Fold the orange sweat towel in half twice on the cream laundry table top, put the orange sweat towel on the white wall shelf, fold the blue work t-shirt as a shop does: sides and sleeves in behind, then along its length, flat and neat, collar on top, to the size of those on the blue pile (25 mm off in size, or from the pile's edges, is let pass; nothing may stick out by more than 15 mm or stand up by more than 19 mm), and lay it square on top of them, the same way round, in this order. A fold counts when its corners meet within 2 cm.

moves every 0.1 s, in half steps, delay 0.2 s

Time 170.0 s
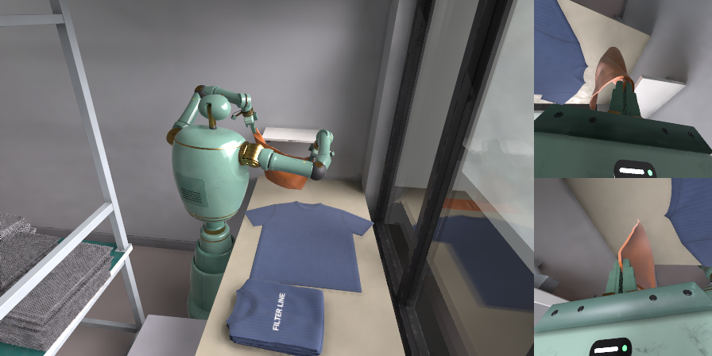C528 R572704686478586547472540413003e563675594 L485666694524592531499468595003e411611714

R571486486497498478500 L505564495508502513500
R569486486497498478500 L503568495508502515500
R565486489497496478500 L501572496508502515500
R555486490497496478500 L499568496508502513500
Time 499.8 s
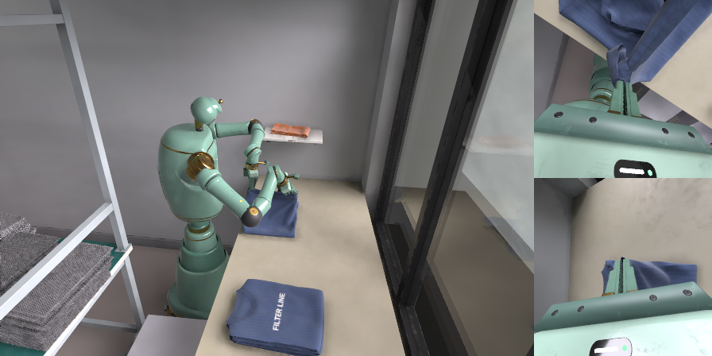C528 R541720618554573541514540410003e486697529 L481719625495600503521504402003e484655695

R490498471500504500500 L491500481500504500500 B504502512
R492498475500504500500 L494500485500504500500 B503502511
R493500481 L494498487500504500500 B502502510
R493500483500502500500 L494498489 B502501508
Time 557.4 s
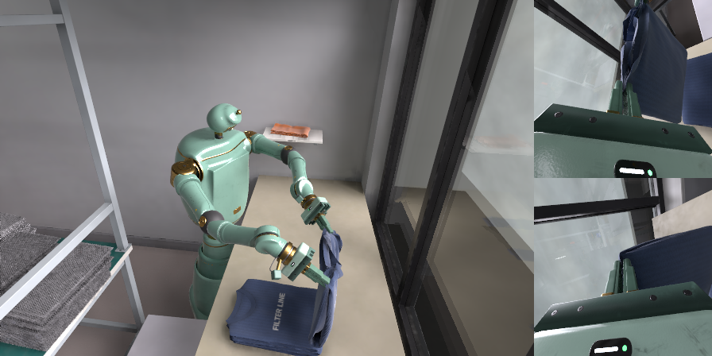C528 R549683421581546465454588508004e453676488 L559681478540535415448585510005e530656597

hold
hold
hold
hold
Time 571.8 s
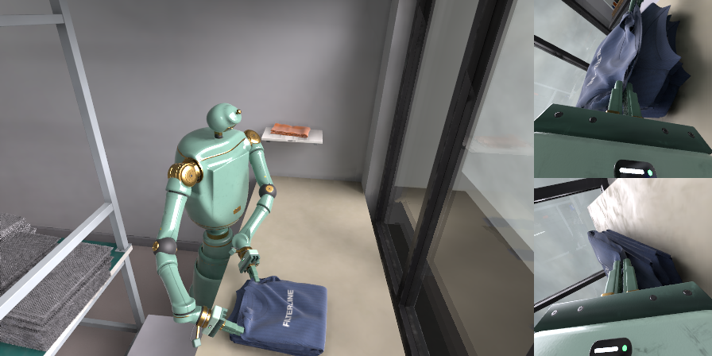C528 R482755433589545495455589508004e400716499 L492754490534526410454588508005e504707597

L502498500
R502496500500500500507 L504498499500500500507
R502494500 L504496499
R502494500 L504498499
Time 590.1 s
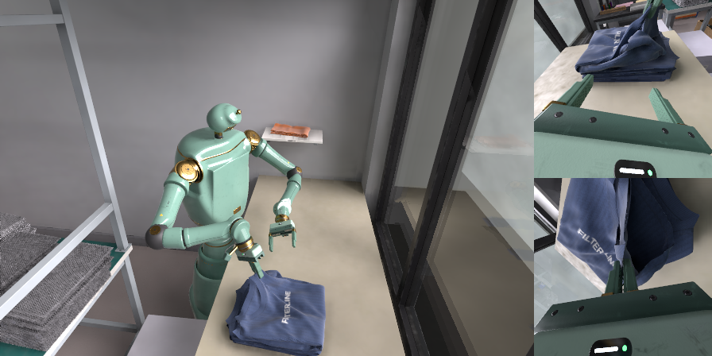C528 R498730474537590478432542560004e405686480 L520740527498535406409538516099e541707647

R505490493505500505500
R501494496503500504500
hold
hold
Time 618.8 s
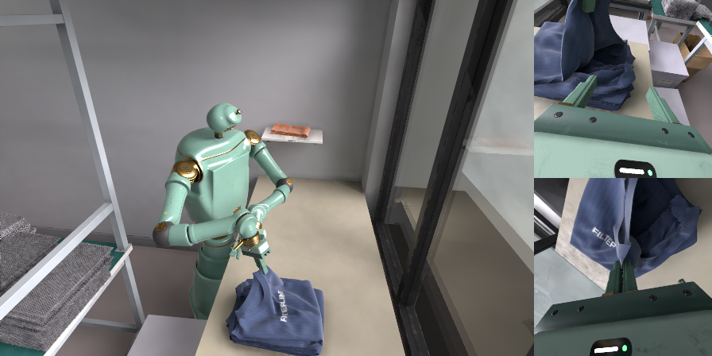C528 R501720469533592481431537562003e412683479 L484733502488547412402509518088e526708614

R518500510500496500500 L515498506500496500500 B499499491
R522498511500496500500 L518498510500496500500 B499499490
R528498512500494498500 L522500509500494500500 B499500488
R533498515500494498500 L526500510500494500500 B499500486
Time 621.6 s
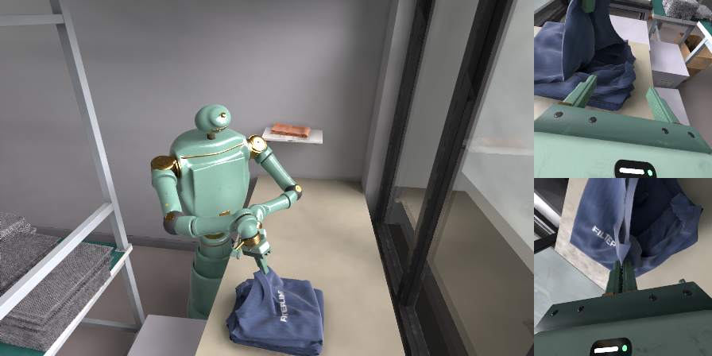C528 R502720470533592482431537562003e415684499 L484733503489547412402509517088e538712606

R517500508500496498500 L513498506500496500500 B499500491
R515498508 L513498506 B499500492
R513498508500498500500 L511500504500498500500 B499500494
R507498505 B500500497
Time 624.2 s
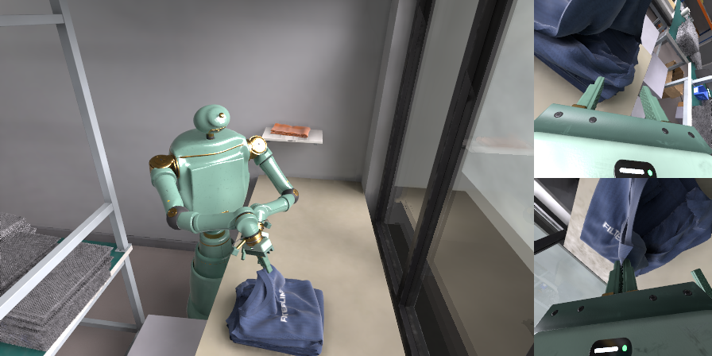C528 R505715466538590479433543561003e418680502 L487734500489556418412455481060e532718604

R503492495499500496500 L503502495509482523500
R503492495 L503502495511482523496
R503492493500500498500 L505502493511482521500
R505492495497500496500 L505502491509480521497
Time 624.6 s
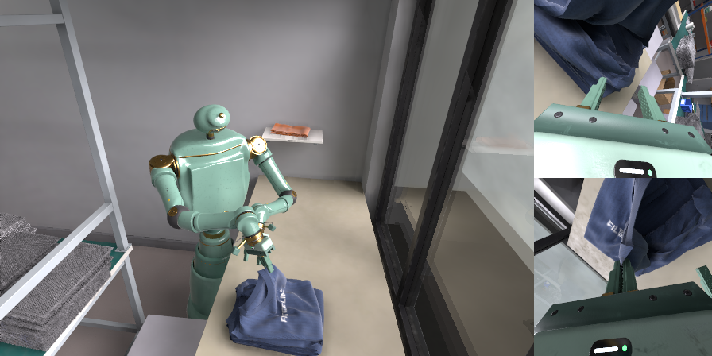C528 R506714465540589478434544561003e419680502 L487735498489560421425443467053e529719602

R505492495 L503504492511480521500
R503492495499498496500 L505502491511480521497e478508487
R505492495 L505502491509480521500e478508487
R503494495499500496500 L507504491511480521496e480504489
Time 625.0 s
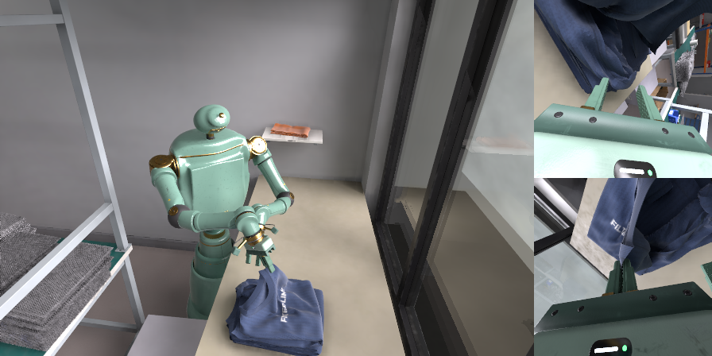C528 R508712463541588477435546560003e419679502 L489736496490565425441435452047e525721600

R506492497497500496500 L506504489511482521500
R503492495 L504504489511482521496
R505494495500500498500 L504504489511480521500
R505494495499500496500 L504504489509480521500
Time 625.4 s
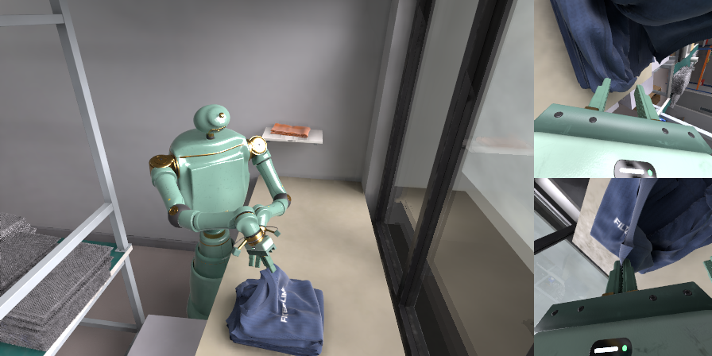C528 R509711462544587477435548559003e420678502 L490737494490569429459432439039e521721597

R503494495 L504504489509482519500
R501494496498500498500 L503502492509484517497
L503500493506488513500
R502498500500500498500 L503500495503492508500
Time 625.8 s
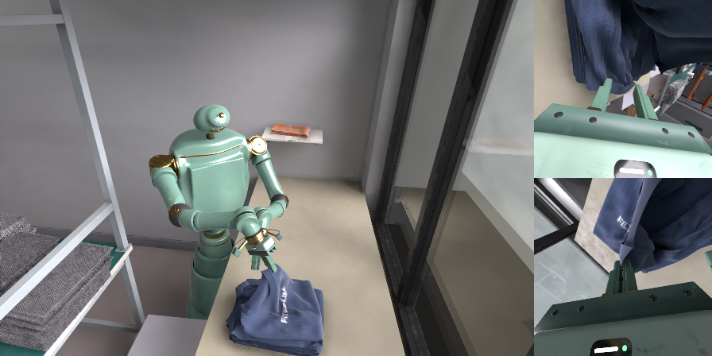C528 R510710461545586477436549559003e420678503 L491738491489573433479432430036e518721594

L502498498503496504500
hold
hold
R498498500
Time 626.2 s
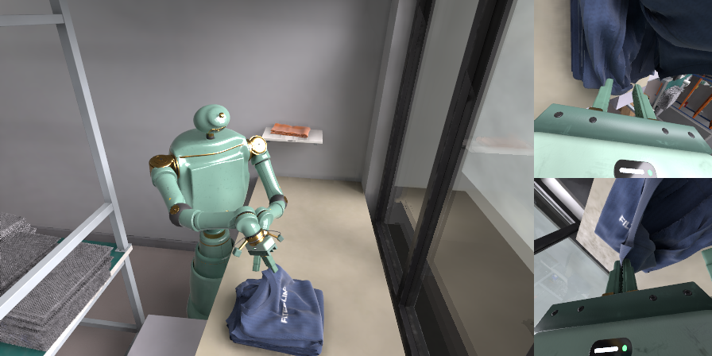C528 R510710461546586477436550559003e420678503 L492738491488574434487433427036e517720593

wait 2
L500502498502500500500
R500498502 L501504494506500499506
L500506488512500496500
L502508486514500496510
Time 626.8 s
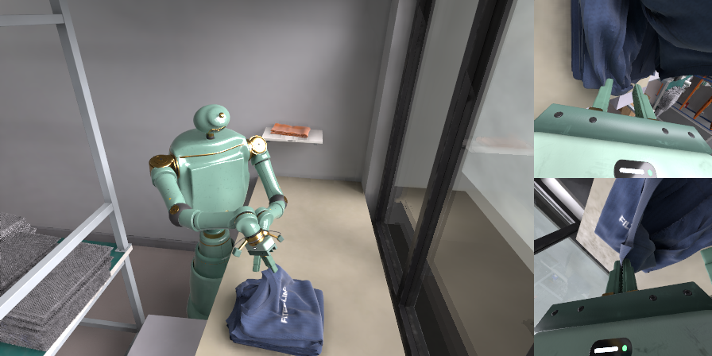C528 R510710461546586477436550559003e420678503 L492739490488576436486435425038e517720591

L502508484518500497500
L502512486520500497505
L502514488520500497500
L503516490520500495500
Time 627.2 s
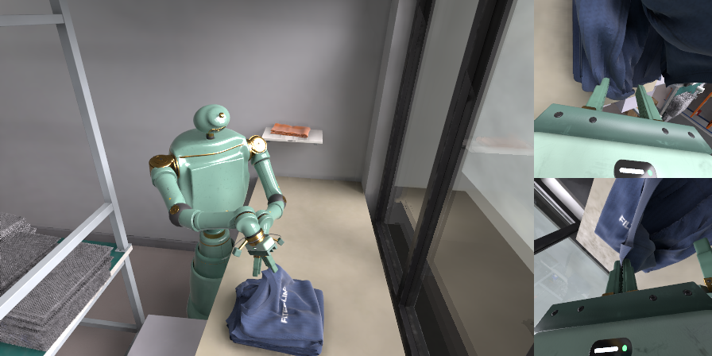C528 R510710461546586477436550559003e420678503 L492742486490585448485447417053e515714584

L501516490514500496500
L501516492506500499500
L501520494504500499500
L501522494
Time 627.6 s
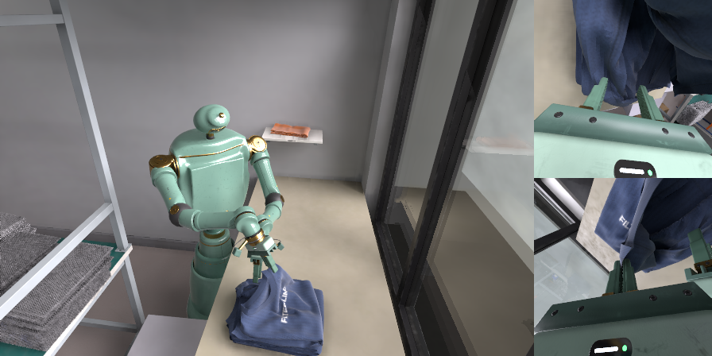C528 R510710460546586477436550559003e420678503 L492745484491589455484454413053e512710578

L499522494504500499500
L500520498
L500514500502500500500
L500510502
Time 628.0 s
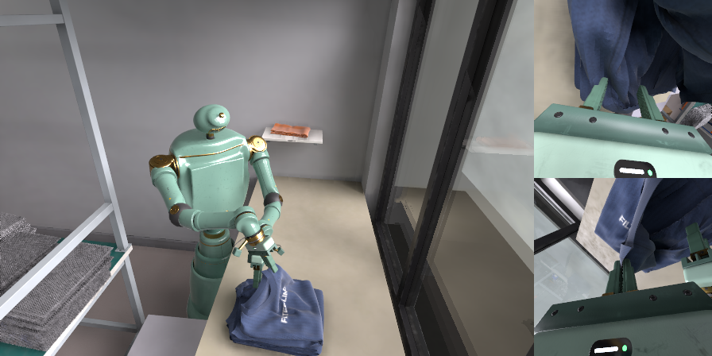C528 R510710460546586477436550559003e420678503 L493750483492590458483457411053e510709577

L500504500
hold
hold
hold
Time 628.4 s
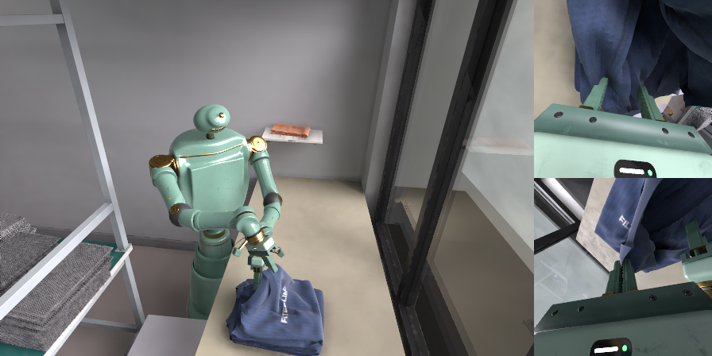C528 R510710461546586477436550559003e420678503 L493752483492591458483458411053e510709577

L498500502500500500492
L498502502500500500483
hold
L500500502
hold
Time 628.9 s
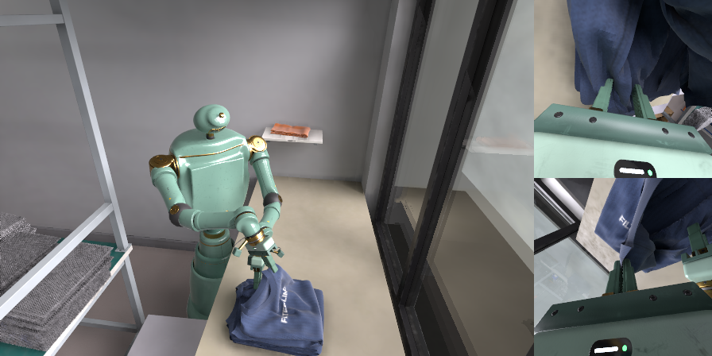C528 R510710461546586477436550559003e420678503 L492752483492591458483458411036e510709577

L500500500
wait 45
L500498502500500500490
L500500502
hold
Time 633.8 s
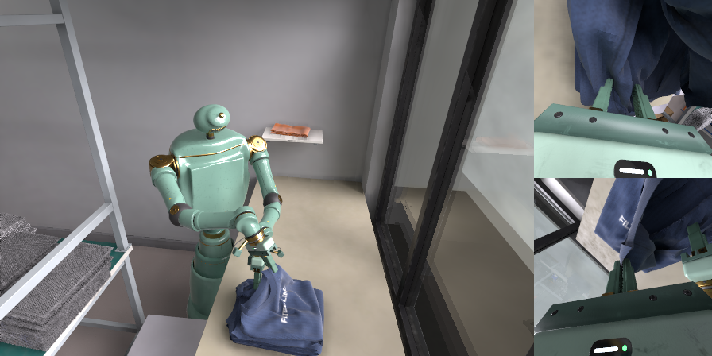C528 R510710461546586477436550559003e420678503 L493752483492591458483458411026e510709577

hold
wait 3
L498496502500500500490
L498492502500500500490
L500494502500500500490
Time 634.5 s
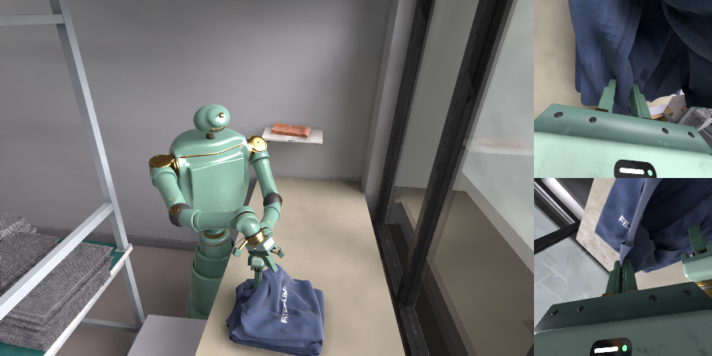C528 R510710461546586477436550559003e420678503 L493752483492591458483458411026e510709577

L500496502500500500492
L500498502500500500493
hold
hold
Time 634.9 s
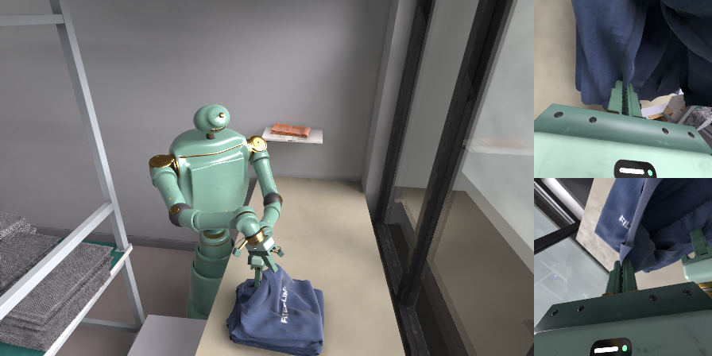C528 R510710461546586477436550559003e420678503 L493751483492591458483458411005e510709577

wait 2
L500496502
L501492504498500500500
L501486506494500501500
L501482506492500501500
L503480508492500501500
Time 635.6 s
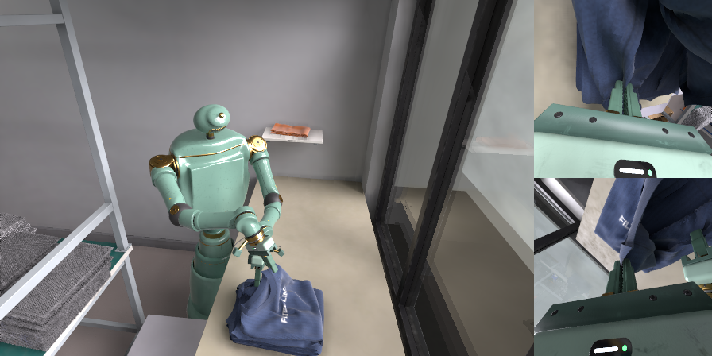C528 R510710461546586477436550559003e420678503 L493751484492590457483457411005e511710578

L501480510492500501500
L502480512492500501500
L504480514490500501500
L504482514490500501500
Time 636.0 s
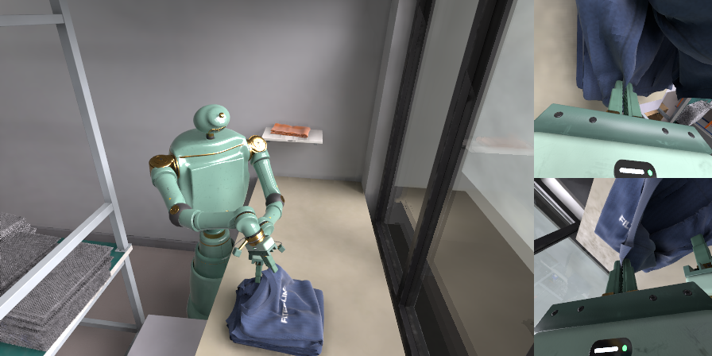C528 R510710461546586477436550559003e420678503 L493746485491587452484451414005e514713582

L504484514488500502500
L502484514488500504500
L504484516488500504500
L505484518486500502500
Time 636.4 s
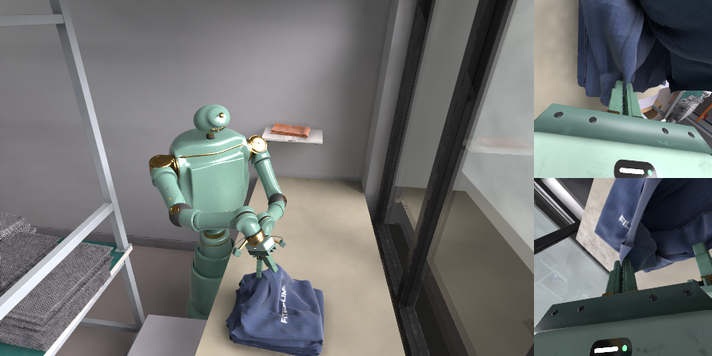C528 R510710461546586477436550559003e420678503 L494743488490583445485444419005e517716587

L505486518486500502500
L505486520488500502500
L503488520488502502500
L503490518490502501500
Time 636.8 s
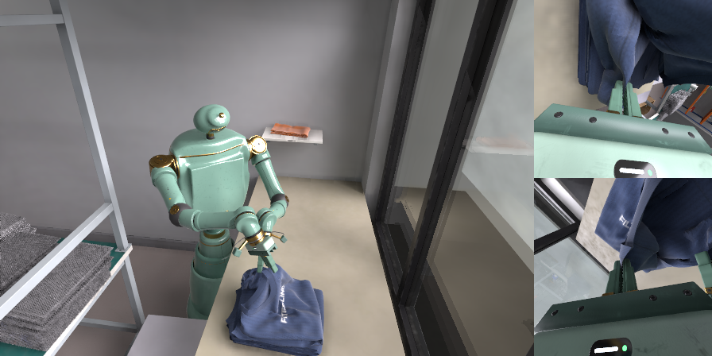C528 R510710461546586477436550559003e420678503 L496739492489576436486435425005e520720594

L504490516490500503500
L502492514492500503500
L501496510494500501500
L501498506
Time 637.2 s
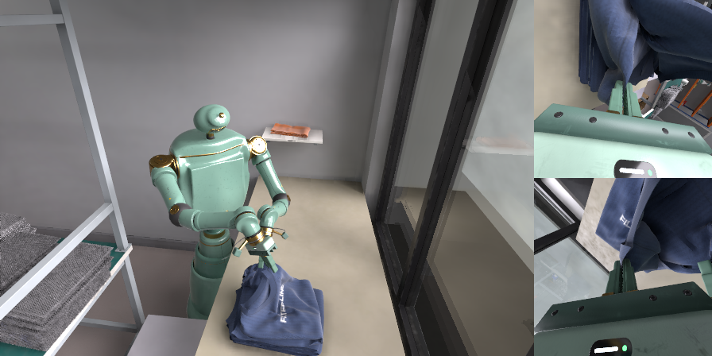C528 R510710461546586477436550559003e420678503 L497737495487572432487430429005e522722599

hold
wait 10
L500498500500500500503
hold
hold
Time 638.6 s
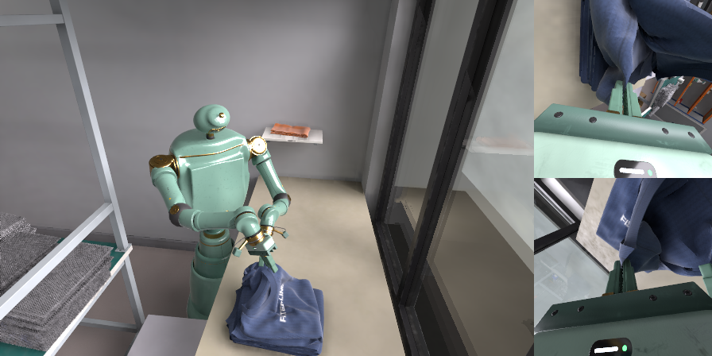C528 R510710461546586477436550559003e420678503 L497737496487571430487429431005e522722600

hold
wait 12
L501500504498500500500
L501504506496500501500
L503508510492500501500
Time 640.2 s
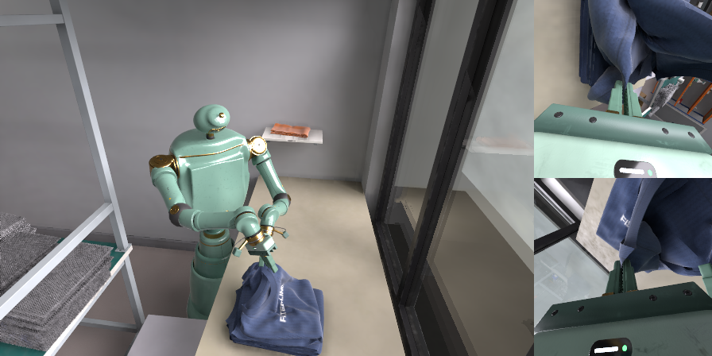C528 R510710461546586477436550559003e420678503 L497737496487570430487429431006e522722601

L504508512490500501500
L504510514488500502500
L506512513486500502500
L506514515486500504500
